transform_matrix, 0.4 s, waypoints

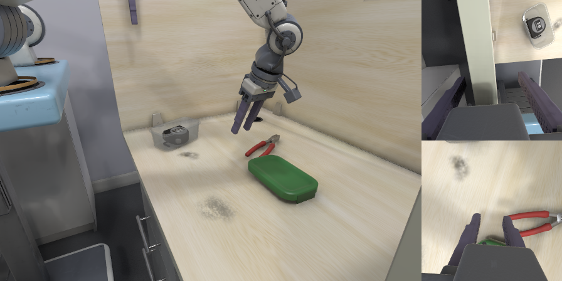R 749 -187 101, -12 39 -91, 97 22 -4, 33. L 574 204 363, 0 0 -100, 0 -100 0, 80. Camera 419 -707 340, 38 83 -41, 90 -43 -2
right matrix: -0.188 0.974 -0.124 0.749 0.895 0.222 0.386 -0.187 0.404 -0.038 -0.914 0.101; gripper: 0.033
left matrix: 1.000 -0.001 0.000 0.574 -0.001 -1.000 0.000 0.204 0.000 0.000 -1.000 0.363; gripper: 0.080

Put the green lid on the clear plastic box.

right matrix: -0.077 0.996 -0.040 0.816 0.985 0.082 0.151 -0.305 0.153 -0.027 -0.988 0.091
